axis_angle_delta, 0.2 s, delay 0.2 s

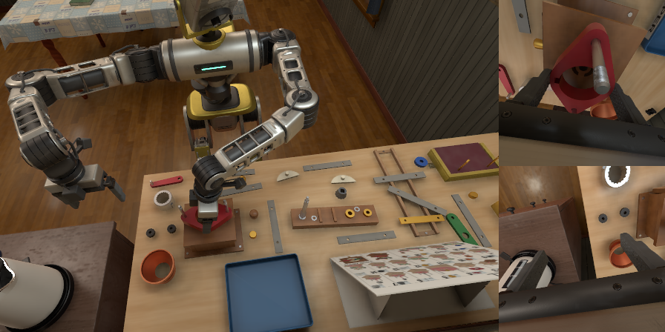R 452 -346 223, 0 0 -100, 0 100 0, 110. L 496 -82 134, -1 -21 -98, 100 -3 0, 87. Base. Camera 838 21 827, -57 5 -82, 15 99 -4

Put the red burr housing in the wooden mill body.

right position: 0.0 0.0 0.0
left position: 0.0 0.1 -2.0; rotation: -0.91 -0.22 0.36 0.1; gripper: 7.7
base: 0.0 0.0 0.0
